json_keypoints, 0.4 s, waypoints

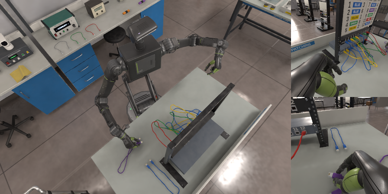R 519 -293 53, 12 62 -77, 98 -20 -1, 3, tips 15 35 124, 16 59 125, 7 45 64, -10 43 57, -22 42 51. L 332 421 284, -11 -63 -77, -99 17 1, 14, tips 15 -26 124, 15 -67 126, 7 -44 74, -10 -40 66, -21 -39 60. Base. Camera 859 -321 1322, -46 18 -87, 45 89 -6
{"right": {"points": [504.4, -367.9, 145.5, 508.2, -290.9, 52.9, 530.4, -295.5, 52.7], "thumb": [15.2, 34.5, 124.2], "index": [15.7, 59.1, 125.3], "middle": [6.9, 45.3, 63.5], "ring": [-10.0, 42.8, 56.7], "little": [-22.0, 41.6, 51.1]}, "left": {"points": [345.1, 497.0, 376.2, 314.7, 424.1, 284.3, 348.5, 418.4, 284.0], "thumb": [15.4, -26.3, 124.5], "index": [15.3, -67.3, 125.6], "middle": [6.6, -43.8, 74.4], "ring": [-9.9, -40.1, 65.9], "little": [-21.0, -39.4, 59.5]}, "base": [0.0, 0.0, 0.000]}

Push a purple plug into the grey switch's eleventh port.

{"right": {"points": [496.0, -382.0, 146.6, 524.0, -310.5, 53.9, 541.4, -320.3, 53.8], "thumb": [16.6, 42.7, 122.2], "index": [16.7, 51.6, 123.1], "middle": [6.8, 45.3, 63.3], "ring": [-10.0, 42.8, 56.8], "little": [-21.7, 41.6, 51.7]}, "left": {"points": [345.2, 497.0, 376.2, 314.8, 424.1, 284.2, 348.5, 418.4, 283.9], "thumb": [15.4, -26.4, 124.5], "index": [15.1, -67.1, 125.6], "middle": [6.6, -43.9, 74.6], "ring": [-9.9, -40.0, 65.5], "little": [-20.7, -39.4, 59.6]}, "base": [-0.1, 0.2, 0.000]}
